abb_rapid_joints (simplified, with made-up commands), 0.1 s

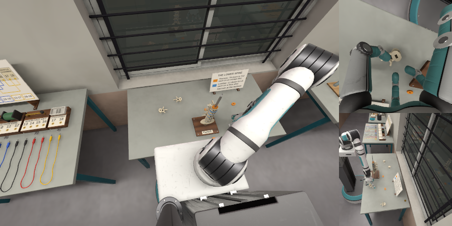R joints 54 54 112 0 14 -109, 319 -359 61, 0 0 -100, 57 82 0, 45, tips 0 -31 132, 112 -37 129, 18 24 133, -18 25 133, -113 -37 129. Torso joints 773. Base. Camera 6 174 982, 47 -8 -88, -16 -99 0
MoveAbsJ [54.1,53.9,112.3,-0.4,13.8,-109.1], v10, fine, tool0;
g_MoveTo 45.0;
Set_thumb [0.0,-30.5,132.3];
Set_index [112.4,-36.8,128.9];
Set_middle [18.3,24.4,132.6];
Set_ring [-18.0,24.6,132.6];
Set_little [-113.2,-36.8,128.8];
Set_torso [773.4];
Set_base [0.0,0.0,0.0];

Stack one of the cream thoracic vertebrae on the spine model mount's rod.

MoveAbsJ [54.0,55.4,111.5,-0.4,13.3,-108.0], v60, fine, tool0;
g_MoveTo 45.1;
Set_thumb [0.0,-30.2,132.2];
Set_index [112.3,-36.5,129.4];
Set_middle [17.8,23.6,132.6];
Set_ring [-17.5,24.0,132.5];
Set_little [-113.1,-36.4,128.9];
Set_base [0.0,-0.1,0.0];
